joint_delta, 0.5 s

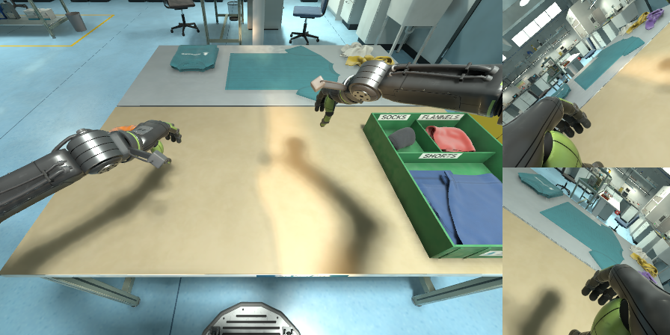R joints 108 39 -122 84 69 -39 62, 651 -218 1038, 13 7 -99, 99 1 13, 50, tips 15 14 124, 21 79 125, 4 80 125, -13 80 122, -28 82 109. L joints 51 64 -57 122 35 -53 49, 519 223 1018, 33 -8 -94, -91 24 -33, 50, tips 15 -15 125, 21 -79 125, 4 -80 126, -13 -80 121, -27 -82 109. Torso joints 475. Base. Head 0 50. Camera 101 0 1439, 64 0 -77, 0 -100 0

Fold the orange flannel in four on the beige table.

R500501500500500501499501t500499500i500499500m500500500r500500500 L500499500500499498500501t500500500i500500500m500500500l500500500 B498631501
